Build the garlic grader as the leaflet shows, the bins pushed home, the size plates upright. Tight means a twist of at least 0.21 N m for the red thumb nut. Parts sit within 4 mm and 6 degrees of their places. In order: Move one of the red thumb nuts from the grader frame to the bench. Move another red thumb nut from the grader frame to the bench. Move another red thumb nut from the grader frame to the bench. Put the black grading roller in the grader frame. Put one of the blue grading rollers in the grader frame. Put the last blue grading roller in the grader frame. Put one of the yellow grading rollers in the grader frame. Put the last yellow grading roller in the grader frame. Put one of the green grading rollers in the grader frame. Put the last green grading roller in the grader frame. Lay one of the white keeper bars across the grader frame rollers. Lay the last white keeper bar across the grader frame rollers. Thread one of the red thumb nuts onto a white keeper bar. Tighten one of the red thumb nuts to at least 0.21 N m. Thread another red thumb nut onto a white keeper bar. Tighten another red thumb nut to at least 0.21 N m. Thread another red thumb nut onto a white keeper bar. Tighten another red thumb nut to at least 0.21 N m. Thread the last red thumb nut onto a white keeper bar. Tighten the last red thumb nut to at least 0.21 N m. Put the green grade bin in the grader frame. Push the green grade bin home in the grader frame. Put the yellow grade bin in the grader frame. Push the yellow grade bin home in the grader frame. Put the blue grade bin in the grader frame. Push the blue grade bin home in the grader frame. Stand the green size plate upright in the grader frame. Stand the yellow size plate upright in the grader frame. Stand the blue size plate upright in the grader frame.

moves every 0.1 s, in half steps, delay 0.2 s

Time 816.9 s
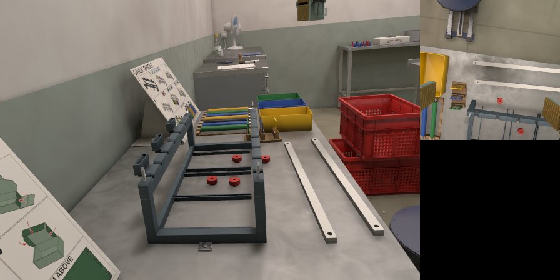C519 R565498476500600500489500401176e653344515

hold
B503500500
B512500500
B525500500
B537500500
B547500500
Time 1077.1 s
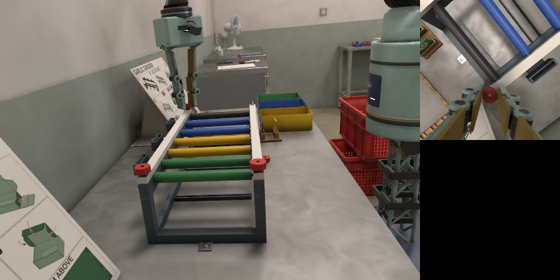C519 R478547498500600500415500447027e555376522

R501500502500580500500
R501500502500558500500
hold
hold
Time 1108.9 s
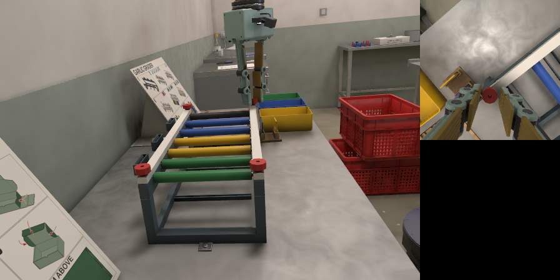C519 R528547493500600500426500433035e619390517

R501500502500418500500
R501500502500416500500
R500500500500416500500
R499500498500418500500
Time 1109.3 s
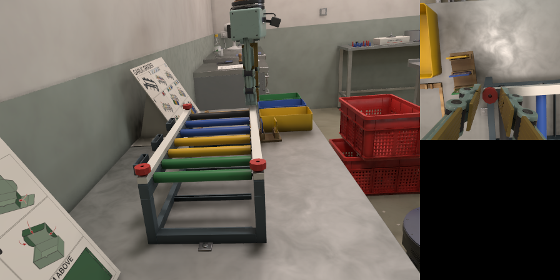C519 R528547493500600500478500402035e619390517

R500500500500418500500
R500500500500418500500
R500500500500416500500
R500500500500416500500
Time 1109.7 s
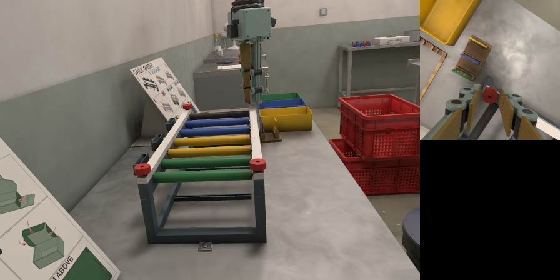C519 R528547493500600500538500408035e619390517

R500500500500416500500
R500500500500418500500
R500500500500418500500
R500500500500418500500
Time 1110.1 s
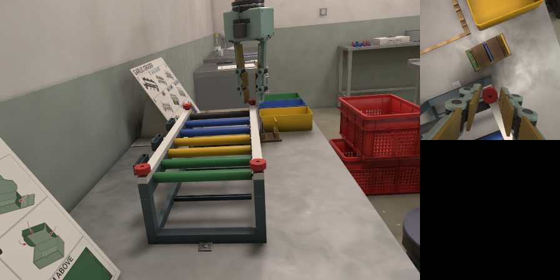C519 R528547493500600500585500448035e619390517

R500500500500416500500
R500500500500416500500
R500500500500416500500
R500500500500418500500
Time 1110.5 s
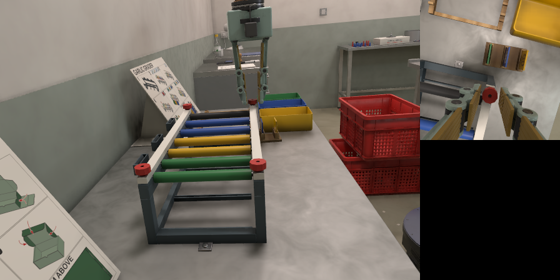C519 R528547493500600500600500507035e619390517

R500500500500418500500
R500500500500416500500
R500500500498416501500
R500500500498416501500
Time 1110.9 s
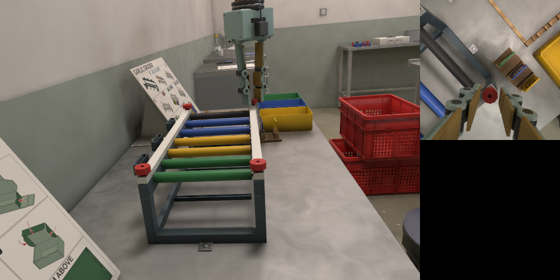C519 R528547493500600500578500563035e619390517

R498500501500422500500
R500500500500432500500
R500500500500450500500
R501500502500476500500
